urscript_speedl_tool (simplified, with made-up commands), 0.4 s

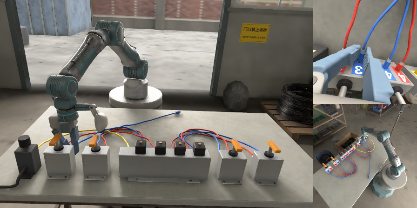R -282 519 722, 6 100 0, 100 -6 0, 12. Base. Camera 1369, 2 40 91, 100 -4 0

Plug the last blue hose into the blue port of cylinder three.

speedl(in_tool([-0.013, 0.000, -0.001, 0.00, -0.01, 0.00]), a=5)
rq_move(254)
set_base([0.000, 0.000, 0.000])
